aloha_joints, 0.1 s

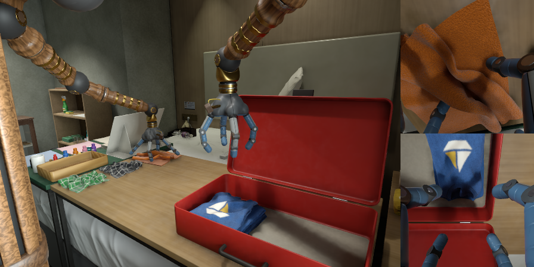R joints 63 98 -118 127 79 -63 19, 514 -305 258, 0 0 -100, 69 73 0, 115, tips 0 -68 179, 67 0 179, 0 67 179, -67 0 179. L joints 43 63 -100 56 71 -68 50, 767 401 27, -1 1 -100, -85 -52 0, 90, tips 0 55 179, 146 0 158, 0 -55 179, -146 0 157. Torso joints 497. Base. Camera -184 -768 502, 75 63 -23, 64 -77 -4
[0.757, 1.096, -1.744, 0.975, 1.243, -1.181, 0.876, 0.46, 0.000, 0.055, 0.179, 0.146, 0.000, 0.158, 0.000, -0.055, 0.179, -0.146, 0.000, 0.157, 1.093, 1.704, -2.055, 2.215, 1.377, -1.102, 0.323, 0.59, 0.000, -0.068, 0.179, 0.067, 0.000, 0.179, 0.000, 0.067, 0.179, -0.067, 0.000, 0.179, 0.497, 0.000, 0.000, 0.000]

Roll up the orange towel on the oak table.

[0.757, 1.096, -1.743, 0.975, 1.243, -1.182, 0.876, 0.42, 0.000, 0.050, 0.179, 0.146, 0.000, 0.158, 0.000, -0.049, 0.179, -0.146, 0.000, 0.157, 1.093, 1.704, -2.055, 2.216, 1.377, -1.102, 0.324, 0.59, 0.000, -0.068, 0.179, 0.067, 0.000, 0.179, 0.000, 0.067, 0.179, -0.068, 0.000, 0.179, 0.497, 0.000, 0.000, 0.000]
